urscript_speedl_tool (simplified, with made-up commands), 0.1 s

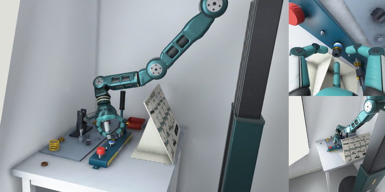R -110 489 1112, 28 96 3, -2 -3 100, 51, tips 0 -34 139, 29 17 139, -29 17 139. Base. Camera 563, 2 25 97, 100 -8 0

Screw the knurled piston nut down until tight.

speedl(in_tool([0.026, -0.017, -0.017, 0.09, 0.40, -0.38]), a=5)
rq_move(157)
set_thumb([0.000, -0.029, 0.055])
set_index([0.050, 0.023, 0.069])
set_middle([-0.043, 0.028, 0.074])
set_base([0.000, 0.000, 0.00])
